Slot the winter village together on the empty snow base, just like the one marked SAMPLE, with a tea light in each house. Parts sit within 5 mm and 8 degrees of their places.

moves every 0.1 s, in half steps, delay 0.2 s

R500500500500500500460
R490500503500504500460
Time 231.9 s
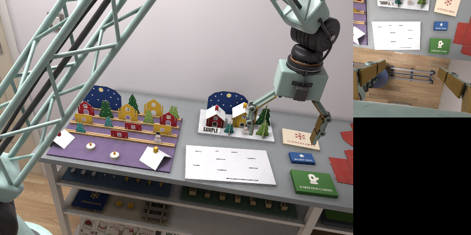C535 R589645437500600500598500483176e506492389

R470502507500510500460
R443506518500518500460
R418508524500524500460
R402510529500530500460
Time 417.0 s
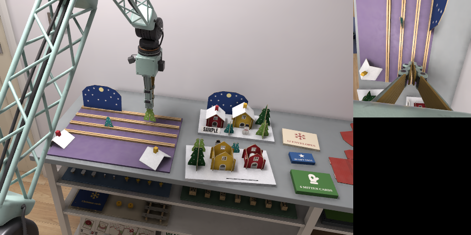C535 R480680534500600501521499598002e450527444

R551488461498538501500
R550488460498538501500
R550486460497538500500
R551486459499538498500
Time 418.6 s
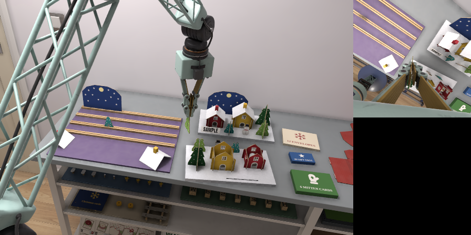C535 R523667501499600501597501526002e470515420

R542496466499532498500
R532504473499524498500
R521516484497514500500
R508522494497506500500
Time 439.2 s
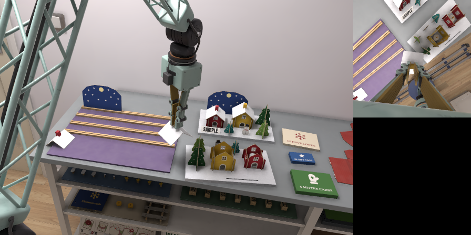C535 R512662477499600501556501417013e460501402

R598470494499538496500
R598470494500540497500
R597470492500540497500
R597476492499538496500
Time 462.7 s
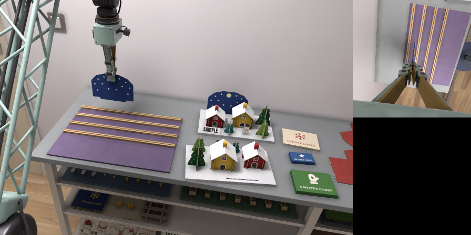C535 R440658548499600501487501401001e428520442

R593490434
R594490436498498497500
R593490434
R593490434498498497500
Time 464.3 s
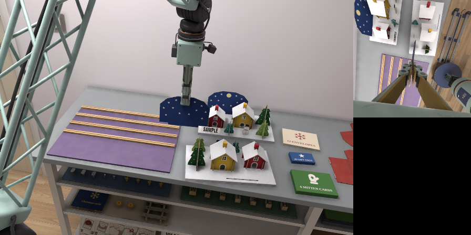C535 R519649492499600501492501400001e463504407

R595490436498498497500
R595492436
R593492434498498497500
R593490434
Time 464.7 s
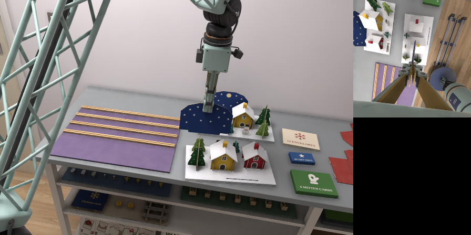C535 R538647479499600501493501400001e472505401

R593494434498498497500
R590508437
R585526443498498497500
R566552455
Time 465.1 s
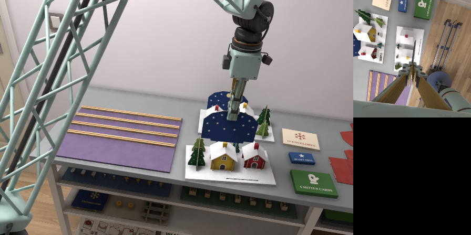C535 R558645465499600501495500400001e481506395

R544574469
R524586485
R508590494
R500588500500498497500
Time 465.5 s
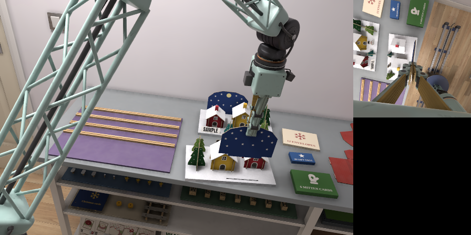C535 R572655455499600500496500400001e492511393

R498580501
R498558501502500499500
R498536501
R498516501
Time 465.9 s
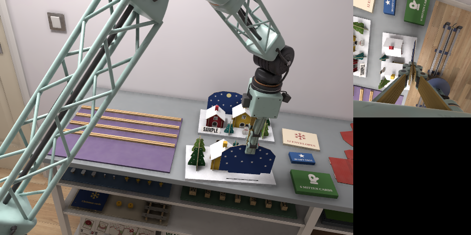C535 R574673454500600499497499400001e498517398

hold
hold
hold
hold
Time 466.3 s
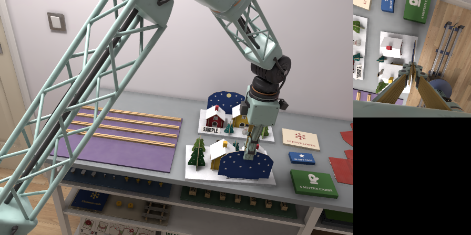C535 R573678454500600500496500400001e500519399

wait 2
R500504500
R501508502
R501510502
R500510500
R500512500
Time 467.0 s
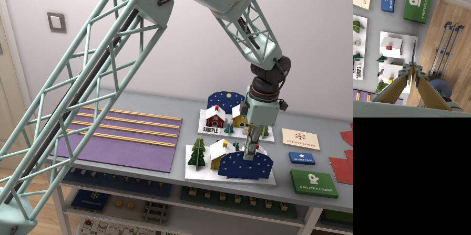C535 R573678454500600500496500400001e500519399

R500514500
R500512500
R499510498
hold
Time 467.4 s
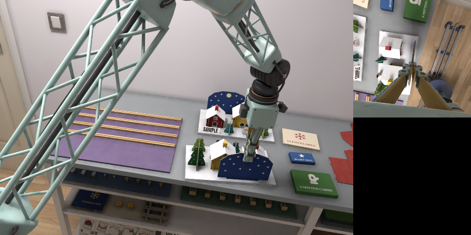C535 R574681454500600500496500400001e501520400

R500504500
hold
hold
R500504500500500500510
hold
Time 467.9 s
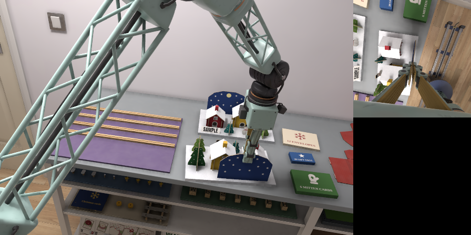C535 R573682454500600500496500400001e501521400

hold
hold
hold
R500500500500500500492
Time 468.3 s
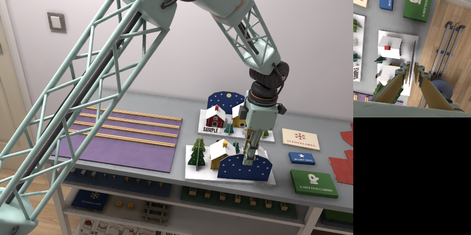C535 R573682454500600500496500400016e501521401

hold
hold
hold
hold
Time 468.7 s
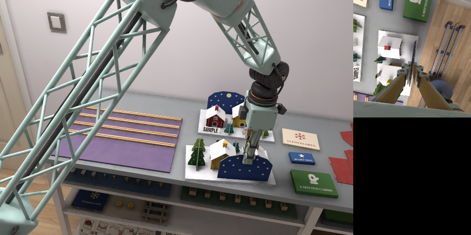C535 R573682454500600500496500400006e501521401

R500500500500500500514
hold
hold
hold
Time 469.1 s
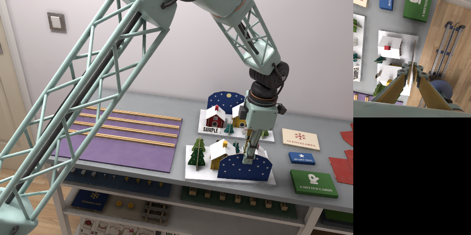C535 R573682454500600500496500400010e501521401

R500492500500500500510
R500478500
R500456500
R500438503
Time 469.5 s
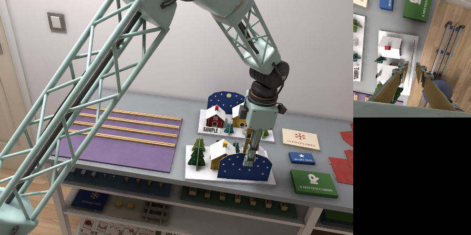C535 R573681454500600500496500400030e501521400

R494428512500500500540
R487426525498500501540
R482438536498500501540
R480454540498500501540
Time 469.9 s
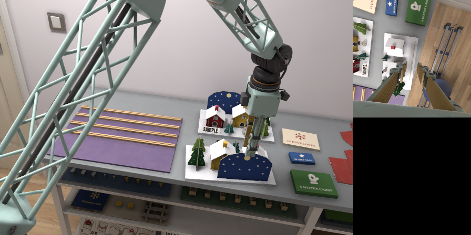C535 R572668456501600500496500400046e496516397

R481474534500500500540
R488486527501500502540
R494492515501500502540
R498498507501500502540
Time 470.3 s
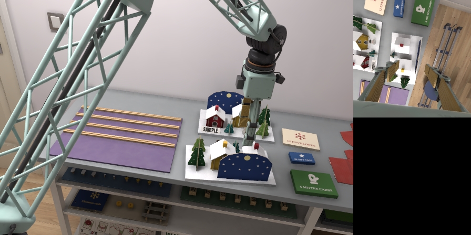C535 R569659463501600500496500400103e491513399

R498500501500500500540
R500500500500500500537
hold
R500500500
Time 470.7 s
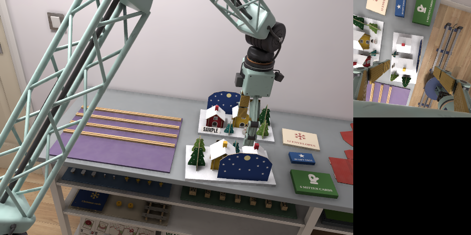C535 R568658465501600500496500400161e490513399

hold
hold
hold
hold
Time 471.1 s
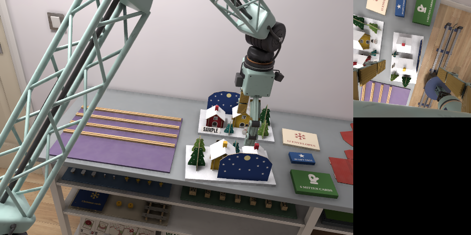C535 R568658465501600500496500400176e490513399

hold
hold
hold
hold
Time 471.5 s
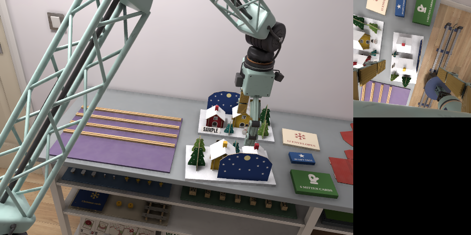C535 R568658465500600500496500400176e490513399

done
